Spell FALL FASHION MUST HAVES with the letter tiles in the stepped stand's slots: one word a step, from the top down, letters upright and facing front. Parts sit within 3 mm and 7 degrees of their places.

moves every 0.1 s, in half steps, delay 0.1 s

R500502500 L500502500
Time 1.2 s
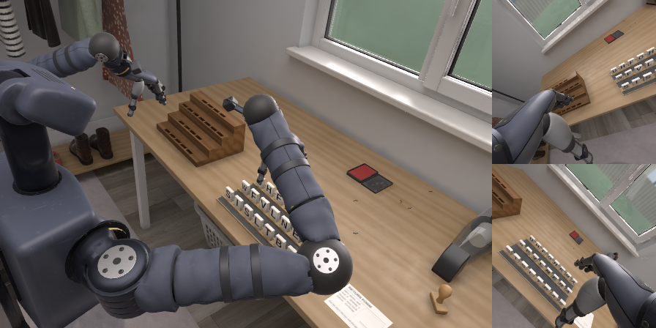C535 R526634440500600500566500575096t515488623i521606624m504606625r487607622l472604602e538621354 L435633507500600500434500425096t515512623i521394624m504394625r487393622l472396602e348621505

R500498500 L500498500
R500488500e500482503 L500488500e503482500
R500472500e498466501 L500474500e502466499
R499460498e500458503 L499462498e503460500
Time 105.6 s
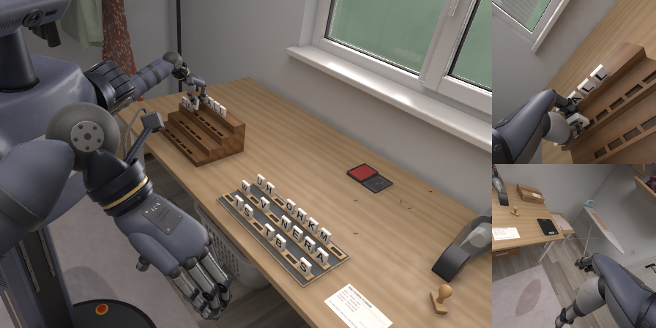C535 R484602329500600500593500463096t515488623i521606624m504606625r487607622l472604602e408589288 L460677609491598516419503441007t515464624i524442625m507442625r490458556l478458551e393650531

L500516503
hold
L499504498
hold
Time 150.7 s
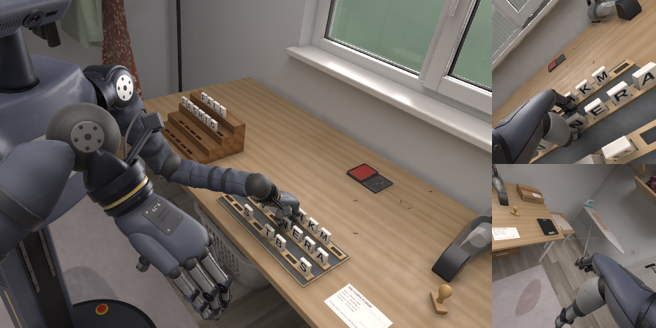C535 R484602329500600500593500463096t515488623i521606624m504606625r487607622l472604602e408589288 L545707470507600505420508441019t515470624i523436626m506436625r490460566l479461560e451677491

Lt500496500i500505500m500504500r500499500
Lt500495500i500506500m500505500
Lt500495500i500506500m500505500
Lt500495500i500507500m500505500
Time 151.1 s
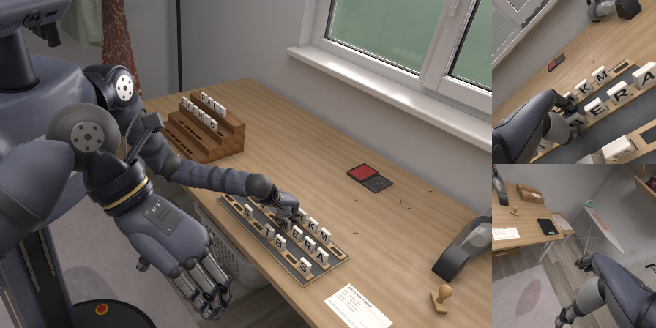C535 R484602329500600500593500463096t515488623i521606624m504606625r487607622l472604602e408589288 L545707470507600505420508441012t515467625i523440626m506440625r490460566l479461560e451677491

Lt500499500i500507500m500505500
Lt500496499i500503499m500501500
Lt501490496i499504497m500502498r500500498l500500499
Lt502484494i498505496m499504497r500500497l501500497
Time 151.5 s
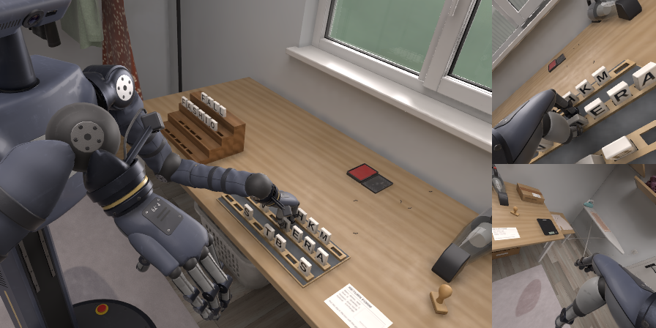C535 R484602329500600500593500463096t515488623i521606624m504606625r487607622l472604602e408589288 L545707470507600505420508441009t515467625i524443626m507442626r490460566l479461560e451677491

L500502500t502484495i498507497m499506497
L500498500r500500497l501499497
L500492500t501486496i499509497r500500497l501500497
L501488502l500500498
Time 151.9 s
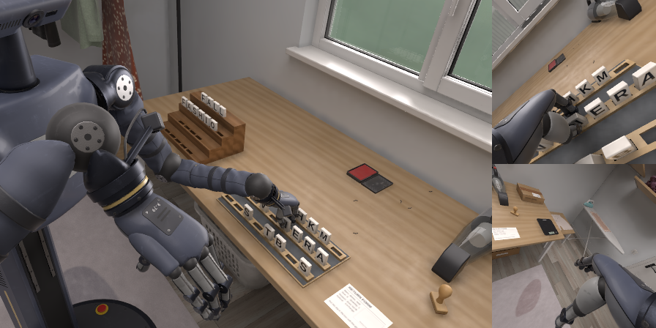C535 R484602329500600500593500463096t515488623i521606624m504606625r487607622l472604602e408589288 L545707470507600505420508441007t515464624i523442626m506442625r490460562l479460556e451677491

L501486502r500500497l500500498
L500480500
L500472500t502486495i498508497r500499497l500499498
L500458500
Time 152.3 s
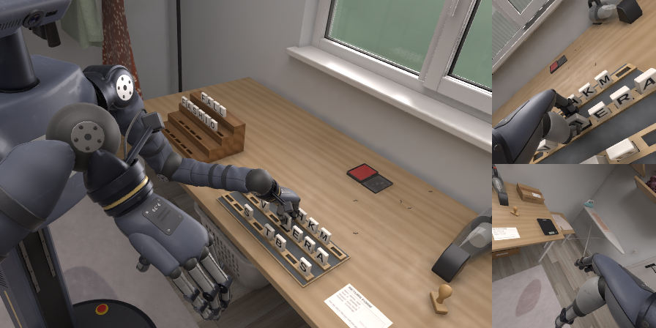C535 R484602329500600500593500463096t515488623i521606624m504606625r487607622l472604602e408589288 L545703470507600505420508441007t515465624i524443625m506442625r491460559l479460554e452676491

L498442501
L490436516r499499498l500499499
L480440536e506486533
L468454562
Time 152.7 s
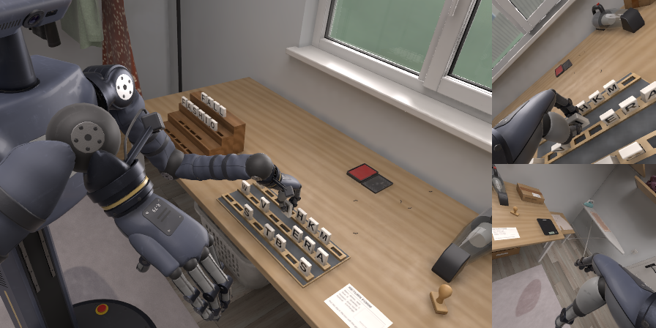C535 R484602329500600500593500463096t515488623i521606624m504606625r487607622l472604602e408589288 L544690472507600505420509441007t515464624i524443625m506442625r490458557l479459552e454675492

L457470583
L451482593500500503500
L450486594
L450486594503500503500
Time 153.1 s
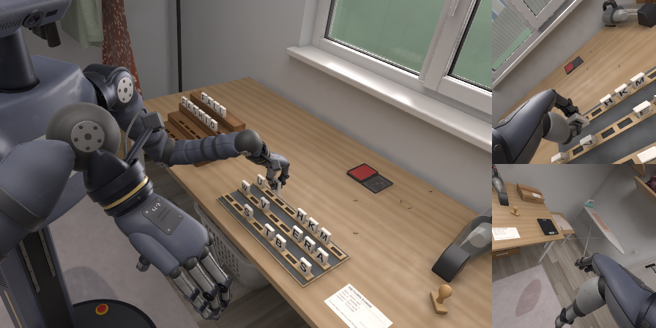C535 R484602329500600500593500463096t515488623i521606624m504606625r487607622l472604602e408589288 L534683490506600505420508441007t515464624i524443625m506442625r490458556l478459552e447673505

L450488594504500505500
L451488593505500506500
L451488593505500506500e448476547
L450488594505500506500e447474543
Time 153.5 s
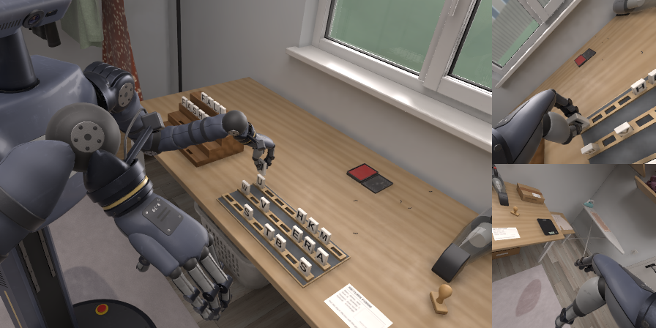C535 R484602329500600500593500463096t515488623i521606624m504606625r487607622l472604602e408589288 L524680511503600507419507441007t515464624i524443625m506442625r490458556l478459552e434670516

L450488594506500508500
L451488593506500508500
L451488593506498508500
L450490594505498506500
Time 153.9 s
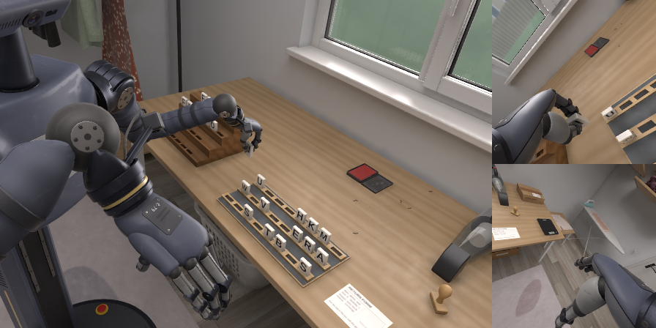C535 R484602329500600500593500463096t515488623i521606624m504606625r487607622l472604602e408589288 L513677531498599511419505441007t515464624i524443625m506442625r490458556l478459552e423665523

L450490594505500506500
L446492592505500506500
L444494591505500506500
L440496589504498505500e455480511
